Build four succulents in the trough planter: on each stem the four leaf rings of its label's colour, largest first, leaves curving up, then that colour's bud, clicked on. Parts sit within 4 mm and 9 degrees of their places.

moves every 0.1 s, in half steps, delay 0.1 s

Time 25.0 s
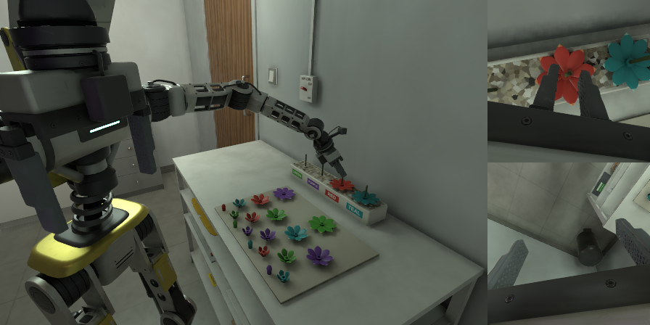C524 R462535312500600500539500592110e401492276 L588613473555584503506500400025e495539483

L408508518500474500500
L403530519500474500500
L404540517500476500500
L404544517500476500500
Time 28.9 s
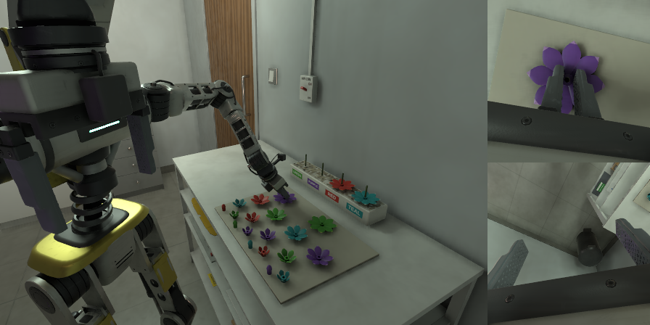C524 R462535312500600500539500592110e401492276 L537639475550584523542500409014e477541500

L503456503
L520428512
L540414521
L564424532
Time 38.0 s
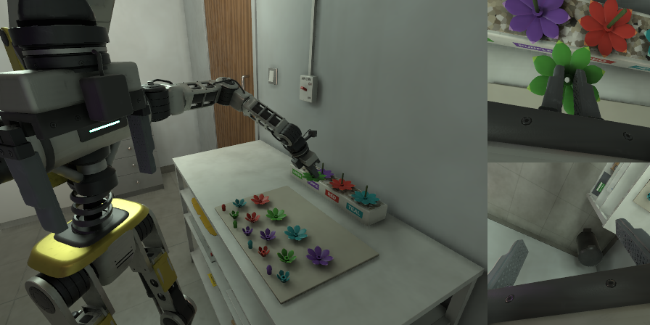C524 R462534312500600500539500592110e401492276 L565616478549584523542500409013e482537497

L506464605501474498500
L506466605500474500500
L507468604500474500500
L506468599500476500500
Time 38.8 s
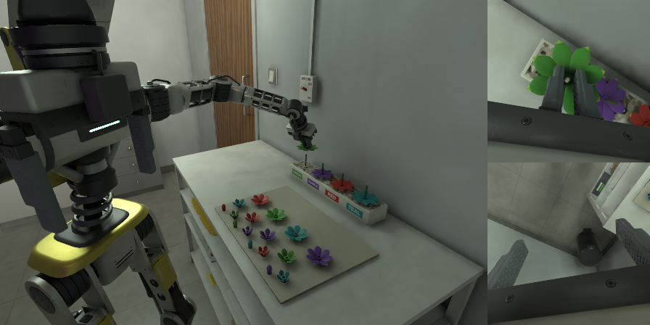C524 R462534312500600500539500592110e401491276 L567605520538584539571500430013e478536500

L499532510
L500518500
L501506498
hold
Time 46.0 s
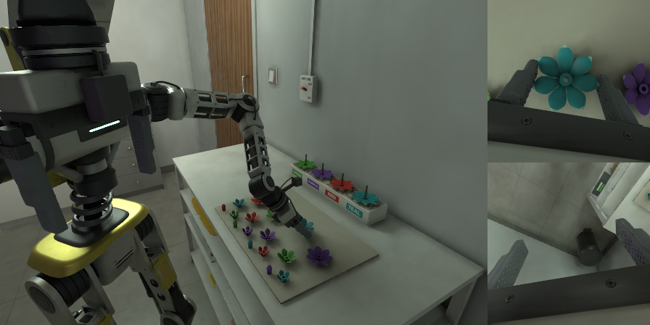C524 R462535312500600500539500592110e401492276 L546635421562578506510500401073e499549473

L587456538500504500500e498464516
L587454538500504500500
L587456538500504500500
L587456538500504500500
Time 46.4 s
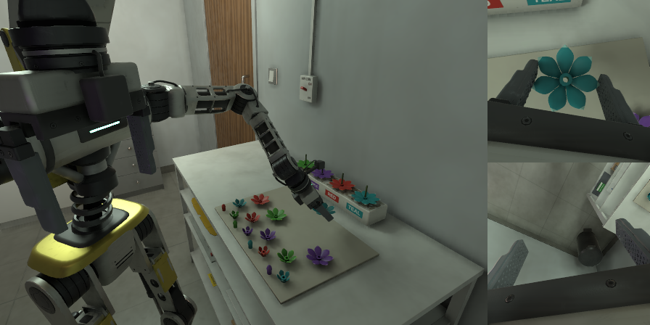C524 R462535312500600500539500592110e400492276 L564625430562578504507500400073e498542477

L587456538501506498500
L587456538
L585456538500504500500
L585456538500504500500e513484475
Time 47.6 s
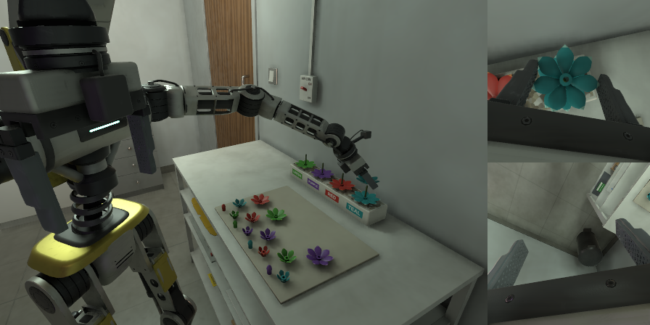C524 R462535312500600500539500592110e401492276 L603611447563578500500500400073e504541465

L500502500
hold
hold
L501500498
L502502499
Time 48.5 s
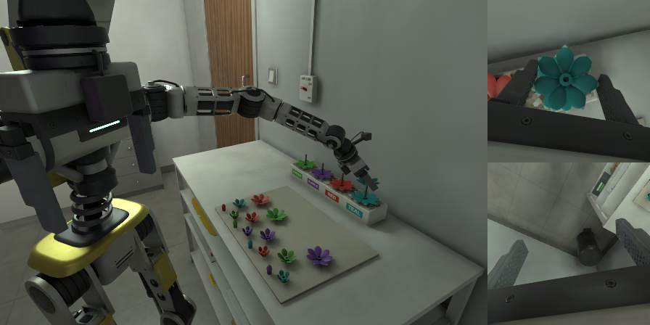C524 R462535312500600500539500592110e401492276 L603612447563578500500500400073e504542464

L500526500
L501540498
L500544500
L500540500
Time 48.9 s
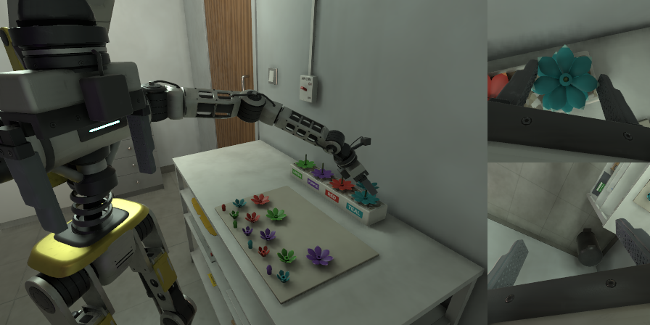C524 R462535312500600500539500592110e401492276 L603618447563578500500500400073e505546462

L500526500
L500512500
L500504500
hold
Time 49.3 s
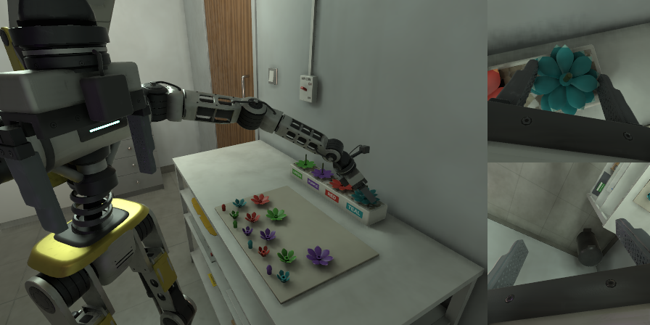C524 R462535312500600500539500592110e401491276 L603623447563578500500500400073e505550459

hold
hold
L500500500500500500510
hold
hold
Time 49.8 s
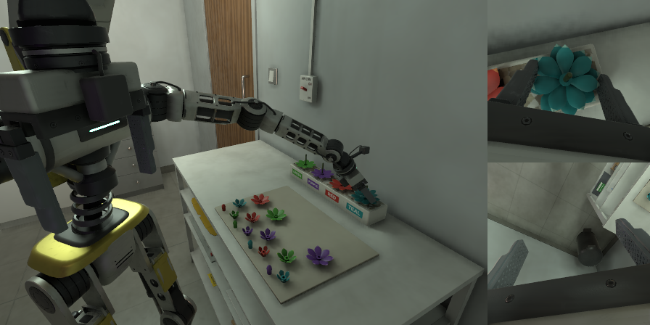C524 R462535312500600500539500592110e401492276 L603624447563578500500500400083e505550459

hold
L498488501
L498466501
L482452505500494500500
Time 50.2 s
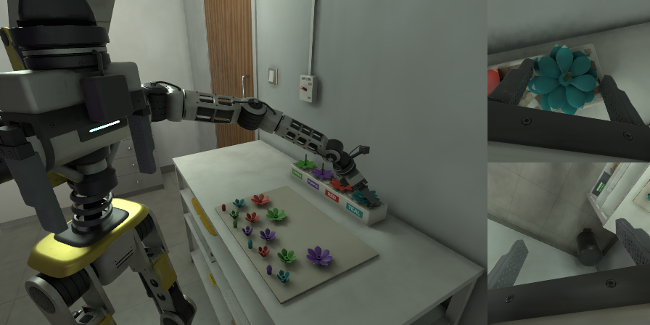C524 R462535312500600500539500592110e401492276 L603622447563578500500500400083e505548461

L453456512499484502500
L423476522499472504500
L403502529497464503500
L392518530497462503500
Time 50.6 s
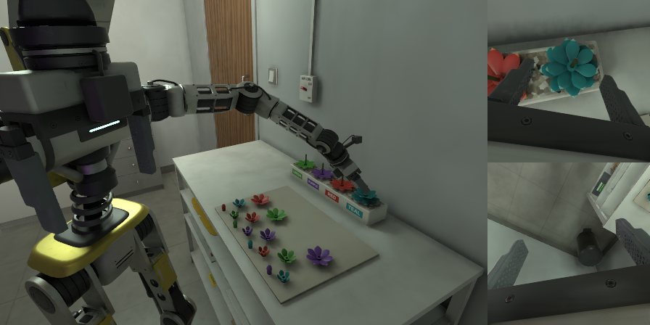C524 R462535312500600500539500592110e401492276 L594615449562578507510500401083e502538471

L390522530497460503500
L390520530497460503500
L388522531499460504500
L388522531498460506500
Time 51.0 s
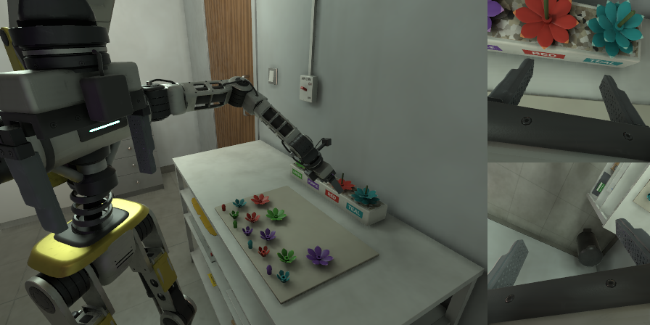C524 R462535312500600500539500592110e401492276 L568619456555580523541498409083e492537487

L388524529498460506500
L388524531498460506500
L386524531499460504500
L386522531497460503500
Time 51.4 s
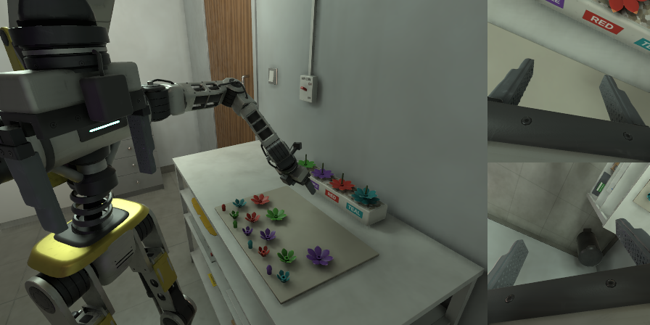C524 R462535312500600500539500592110e401492276 L545623463544582537566499424083e486539493

L386522529496460505500e478502519
L391522526498462506500
L402520525499466504500
L422522520499474504500
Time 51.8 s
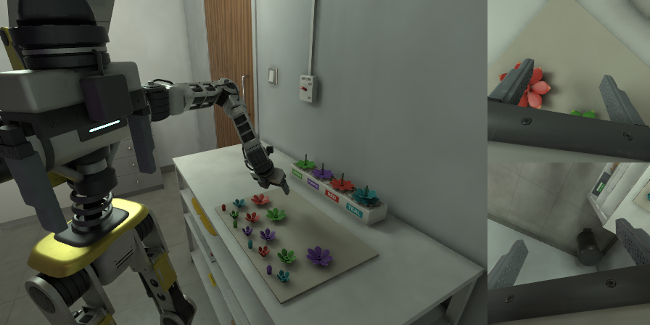C524 R462534312500600500539500592110e401491276 L524627468532583545582499443083e482539497

L453524512499484502500
L478520504499492502500
hold
hold
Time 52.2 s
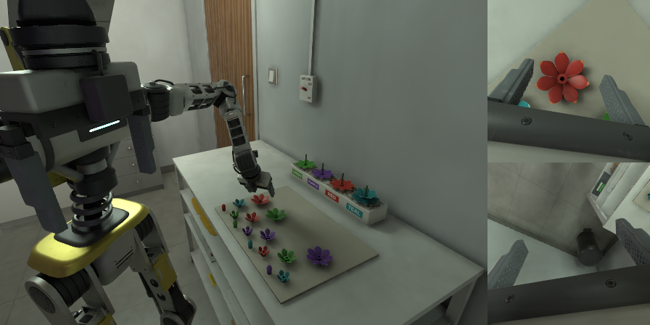C524 R462535312500600500539500592110e401491276 L512632471525584548589500455083e480541498

hold
L500516500
L500532500
L499538502
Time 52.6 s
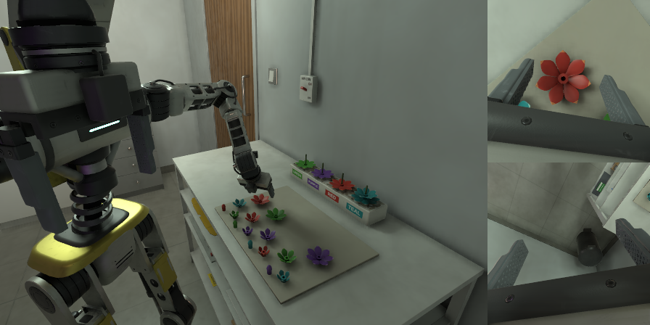C524 R462534312500600500539500592110e401491276 L512633471525584548589500455083e481541497

L502534501
L502522501
L500512500
hold
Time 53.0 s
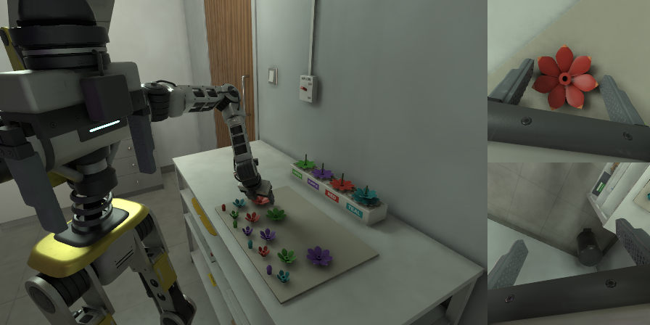C524 R462535312500600500539500592110e401491276 L512640471525584548589500455083e484544494

hold
L500500500500500500487
hold
hold
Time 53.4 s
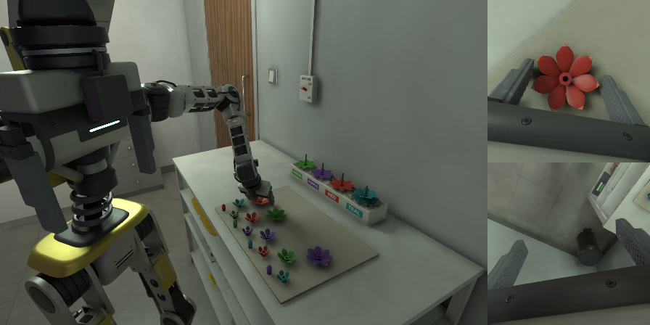C524 R462535312500600500539500592110e401491276 L512640471525584548589500455073e484544494

hold
L502498501
L513488499500504500495
L529476500500512500500
L556468501500522500500
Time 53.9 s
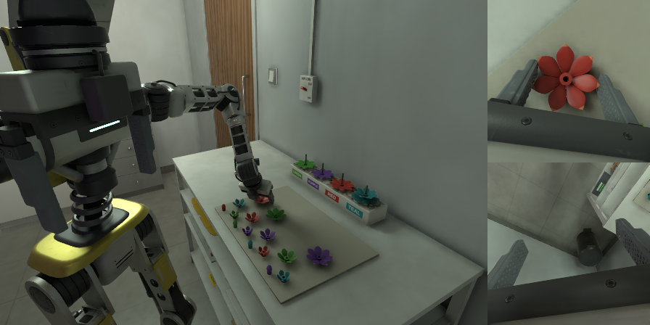C524 R462535312500600500539500592110e401491276 L514639471526584548588500453073e484544495

L581464501500532500500
L593462503500536500500
L595462503501536498500
L595462501501538498500
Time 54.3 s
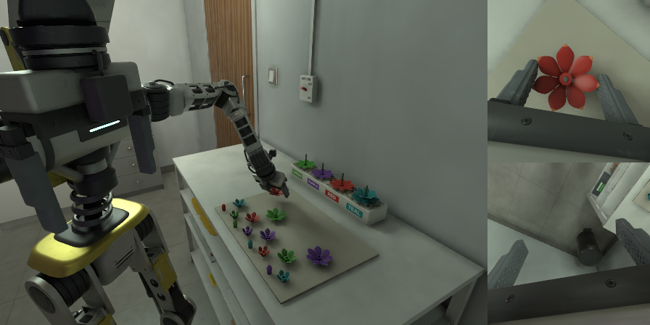C524 R462535312500600500539500592110e401491276 L533630471537584539573500432073e481540497

L593462501500538500500
L593462501500538500500
L593462501501538498500
L591462500501538498500
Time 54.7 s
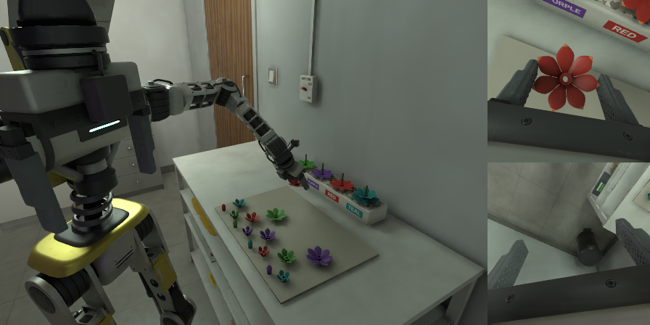C524 R462535312500600500539500592110e401491276 L551623472546584529554500416073e481538497

L591460500500538500500
L591460500500538500500
L591462500500538500500e527488476
L591462500500538500500
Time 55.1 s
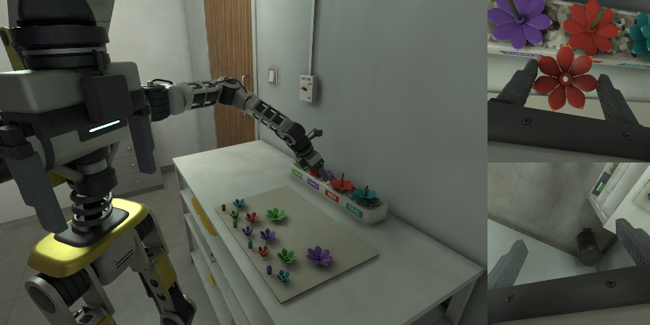C524 R462535312500600500539500592110e401491276 L571615472552584515529500404073e484537495

L589462500502536499500
L575474500502532499500
L558488499500528500500
L533508501500516500500
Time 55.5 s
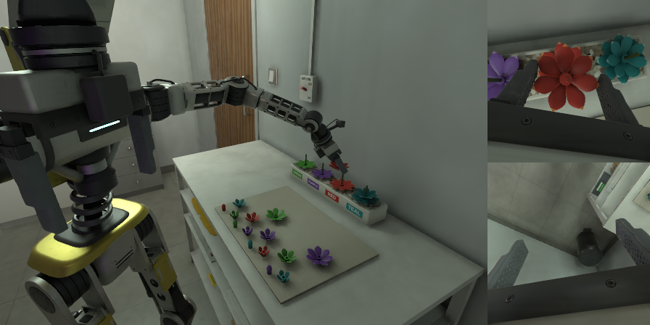C524 R462535312500600500539500592110e400491276 L589608472554584501503500400073e493537485

L515520500
L504518501
hold
hold
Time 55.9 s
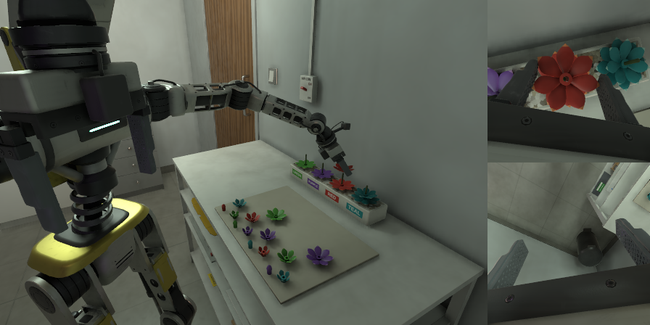C524 R462535312500600500539500592110e400491276 L591611472554584500500500400073e495539483

hold
L500502500499500502500
L501504498
L501506498501500502500
L500510500
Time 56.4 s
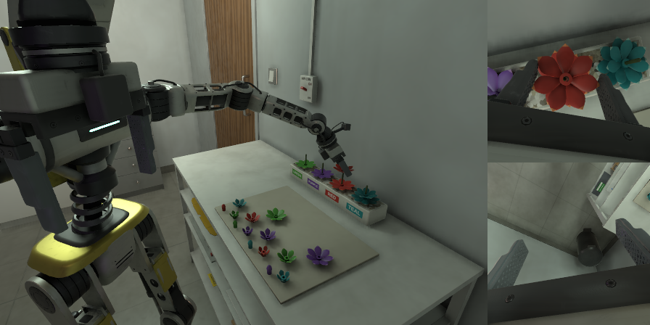C524 R462535312500600500539500592110e401491276 L591612471554584500500500400073e495539482

L500512500
L500514500
L500526500
L500538500
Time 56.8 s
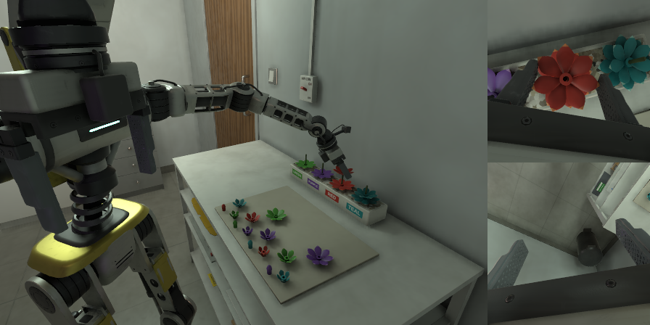C524 R462535312500600500539500592110e401491276 L591615472553585500500500400073e496540481

L500544500
L500540500
L500526500
L500512500
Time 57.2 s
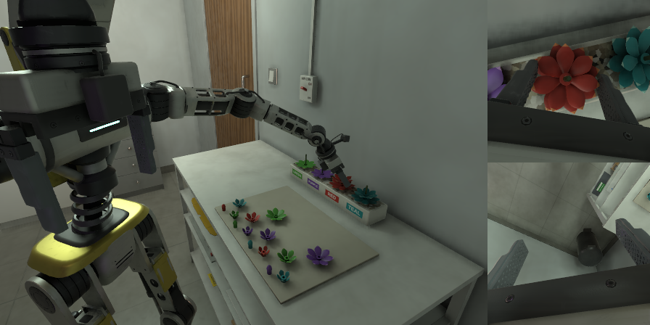C524 R462535312500600500539500592110e401491276 L591623472553585500500500400073e497545478

hold
hold
hold
L500500500500500500510
hold
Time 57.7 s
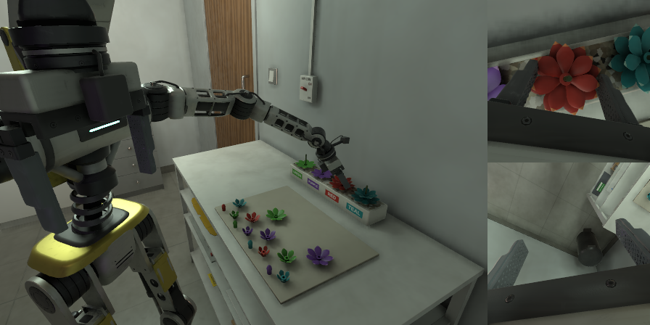C524 R462535312500600500539500592110e401491276 L591624472553585500500500400073e497546477

hold
hold
L500488500
L498468499
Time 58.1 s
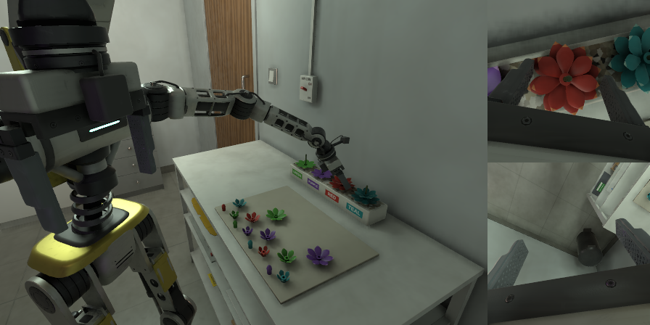C524 R462535312500600500539500592110e401491276 L591623471553585500500500400083e497546478

L492448485500502500500
L480438459
L466454435500504500500
L454488417500504500500e492472514
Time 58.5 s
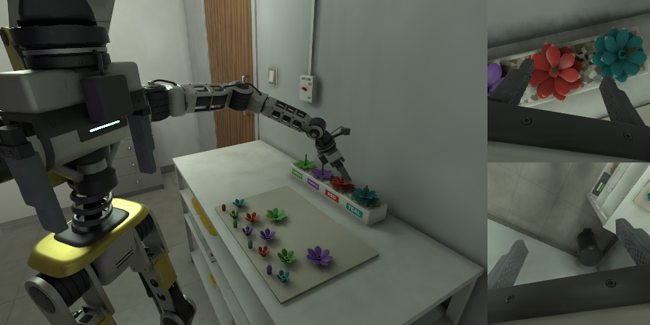C524 R462535312500600500539500592110e401491276 L587612464553585500498500400083e494538484

L449514407500504500500
L448524403498506499500
L448526403498506499500
L448526403500506500500
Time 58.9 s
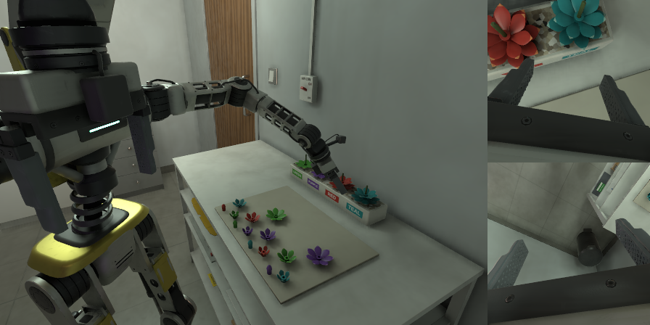C524 R462535312500600500539500592110e401492276 L576616444554584497494500400083e495537483

L448526403500504500500
L447526405500504500500e522508467
L449526405500506500500e523508461
L449524405e522514458
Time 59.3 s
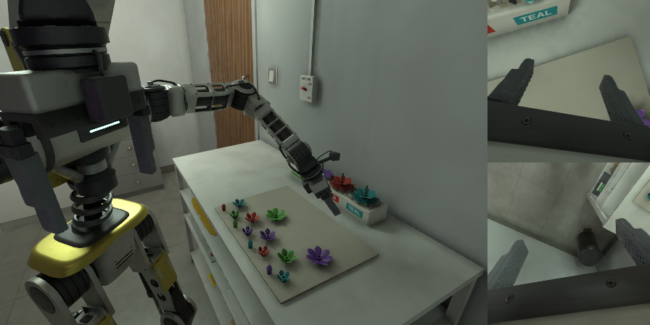C524 R462535312500600500539500592110e401492276 L566621426554584496491501400083e498538479

L447526405498504501500e524516451
L447526405498506499500
L453524408500506500500
L456520417500504500500
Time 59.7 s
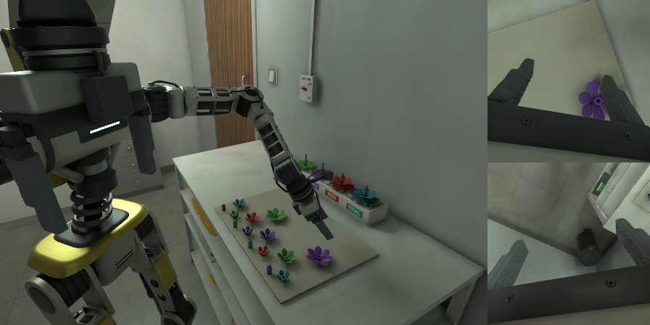C524 R462535312500600500539500592110e401492276 L555626405554584493487500401083e503542468

L466520437500504500500
L478524461
L490522483
hold
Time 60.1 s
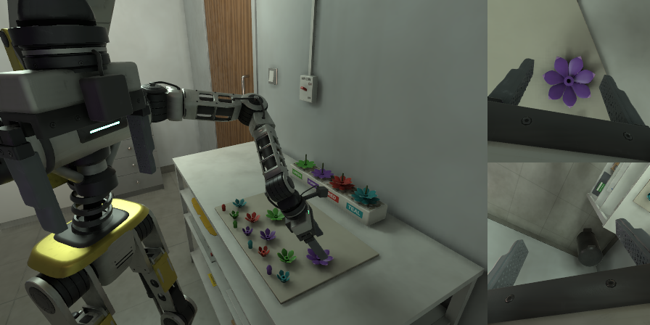C524 R462534312500600500539500592110e401492276 L549631393554584492485500401083e506547458

L500502500
hold
hold
L502516501
L502530501e499514489
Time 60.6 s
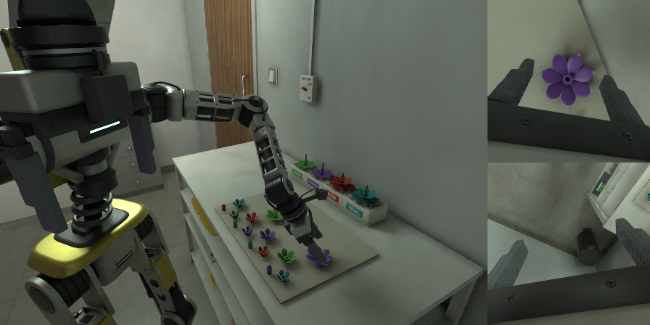C524 R462535312500600500539500592110e401492276 L549632393554584492485500401083e505549457

L501538498e500514484
L499534498
L498522499
L500510500
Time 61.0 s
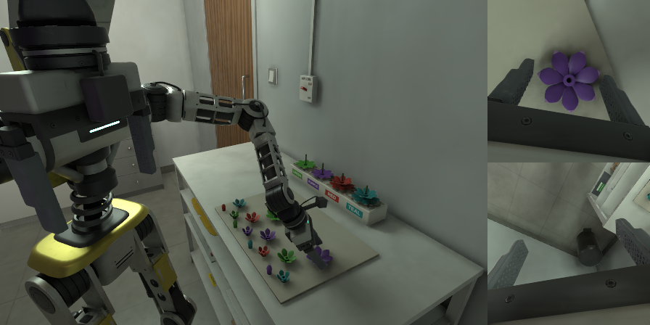C524 R462535312500600500539500592110e401492276 L549639393554584492485500401083e505552455

hold
hold
L500500500500500500487
hold
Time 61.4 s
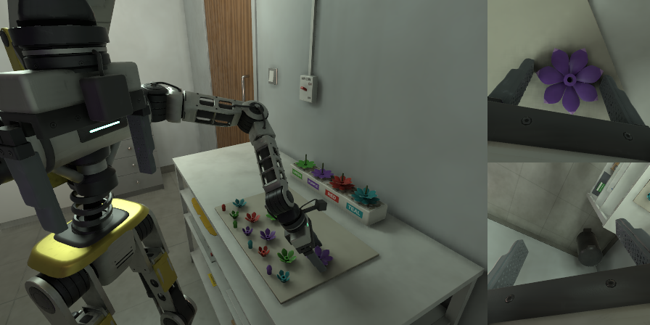C524 R462535312500600500539500592110e400492276 L549640393554584492485500401083e505552454

hold
hold
L501498504
L505490518500498500496
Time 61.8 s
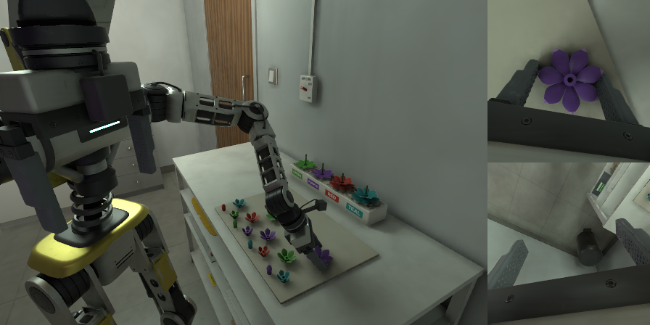C524 R462535312500600500539500592110e400492276 L549640393554584492485500401073e505552455

L511480536500494500500
L517472565500488500500
L526470592500486500500
L530470604500484500500e478472571
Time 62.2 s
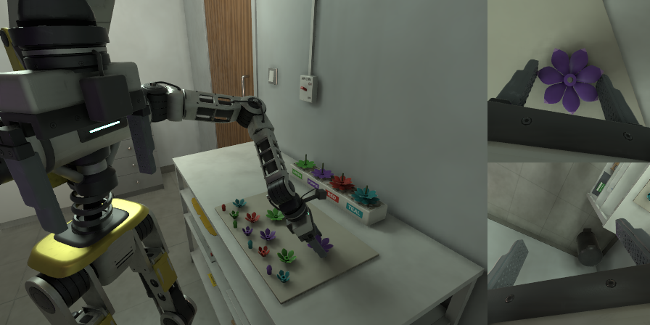C524 R462535312500600500539500592110e401492276 L552636403554584495491500400073e504549461

L531470606500482500500e479466563
L531472606500482500500
L531470606500484500500
L528470607500484500500
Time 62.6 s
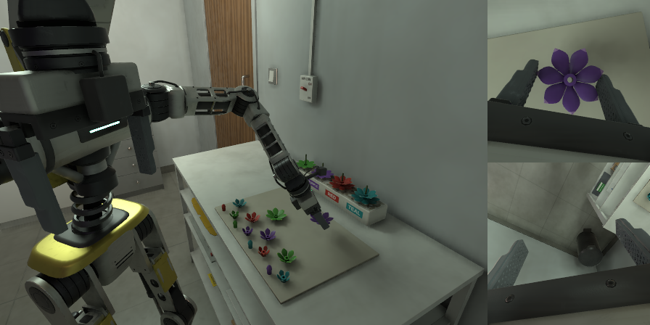C524 R462535312500600500539500592110e401492276 L559628429554584503505500400073e497542479

L529470605500482500500
L531470606500482500500e472480540
L531470606502484501500
L531470606502484501500
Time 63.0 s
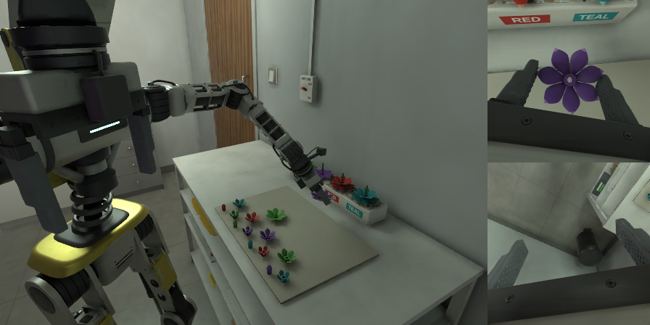C524 R462535312500600500539500592110e400492276 L565623449554584508516500401073e492539486

L528470607501482498500
L531470606501482498500
L531470606500484500500
L529468605500484500500e490490512
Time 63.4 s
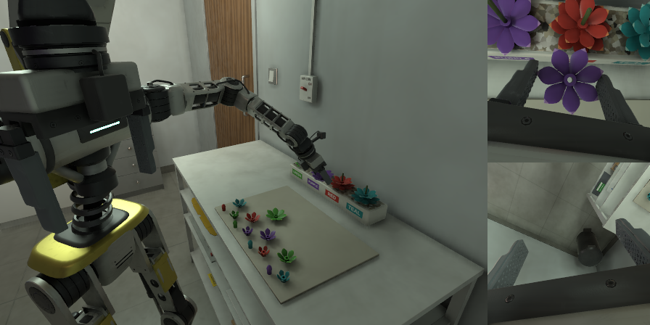C524 R462534312500600500539500592110e400492276 L572616475552584516530500404073e486537494

L527470605500482500500
L526474594500484500500
L522480579502488501500
L515494552502492499500
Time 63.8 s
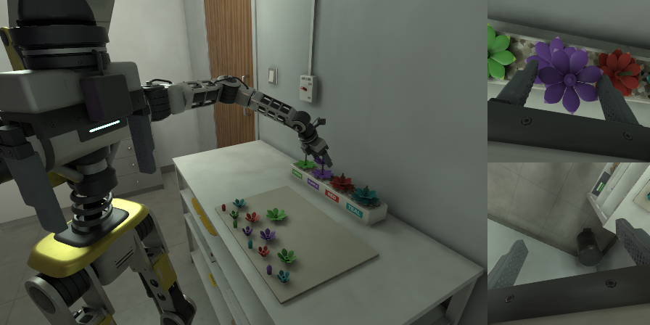C524 R462535312500600500539500592110e400492276 L578610495550584522540500408073e485536494

L509508527
L505510512500498500500
hold
hold
